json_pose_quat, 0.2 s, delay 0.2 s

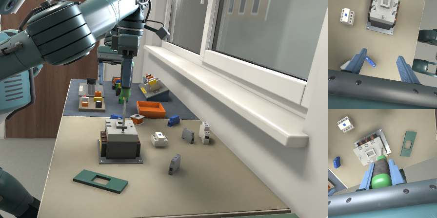R 419 -91 236, 0 0 -100, -11 -99 0, 29. L 385 144 175, 3 -46 -89, -100 -8 1, 68. Base. Camera 377 -850 402, 19 94 -29, 98 -16 12
{"right": {"position": [0.419, -0.091, 0.236], "rotation": [0.000, -0.998, 0.057, -0.001], "gripper": 0.029}, "left": {"position": [0.385, 0.144, 0.175], "rotation": [0.164, 0.715, -0.657, 0.174], "gripper": 0.068}, "base": [0.000, 0.000, 0.000]}

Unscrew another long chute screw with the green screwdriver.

{"right": {"position": [0.419, -0.091, 0.240], "rotation": [0.003, -0.970, -0.242, 0.001], "gripper": 0.000}}
